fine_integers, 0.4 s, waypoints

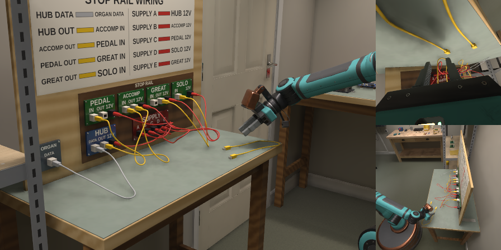R 443 -380 921, 76 3 -65, -4 100 0, 37. Base. Camera 869 1135 1374, -13 -95 -27, -99 14 1
44292,-37956,92080,-414,22754,220,3651,0,0,0

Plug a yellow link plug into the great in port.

50427,-34749,91832,-904,22666,460,3651,7,5,0
